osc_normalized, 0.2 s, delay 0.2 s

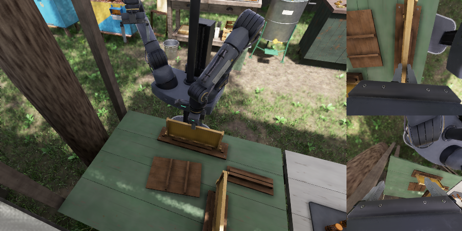R 203 -217 449, 24 17 -95, -57 82 0, 110. L 361 217 161, 1 0 -100, -98 -20 -1, 11. Base. Camera 868 404 845, -56 -35 -75, -51 86 -2

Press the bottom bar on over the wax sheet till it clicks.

[0.000, 0.000, 0.000, 0.000, 0.000, 0.000, -1.00, 0.002, -0.001, 0.026, 0.000, 0.000, 0.000, 1.00, 0.000, 0.000, 0.000]
